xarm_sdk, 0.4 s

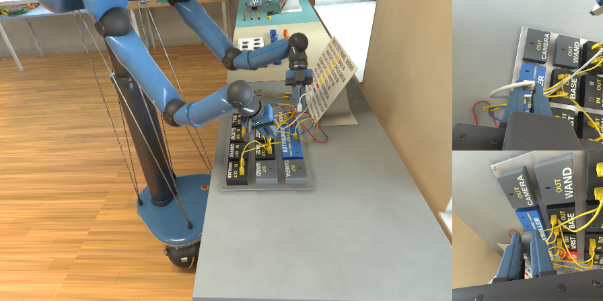R 633 -234 213, 23 48 -85, -93 -16 -34, 15. L 678 -24 214, 19 -55 -81, -94 -34 1, 15. Base. Camera 906 -1066 807, -38 71 -60, 91 41 -9
right.set_servo_cartesian([633.2, -234.0, 212.5, -158.3, 24.0, -71.0])
right.set_gripper_position(133)
left.set_servo_cartesian([678.1, -23.6, 213.5, 179.6, -35.4, -69.7])
left.set_gripper_position(133)
base.move(0.0, 0.0, 0.0)

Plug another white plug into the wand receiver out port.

right.set_servo_cartesian([631.1, -228.9, 206.4, -158.8, 24.0, -71.1])
right.set_gripper_position(0)
left.set_servo_cartesian([681.7, -30.5, 207.5, 180.0, -35.6, -69.8])
left.set_gripper_position(0)
base.move(0.0, -0.1, 0.0)
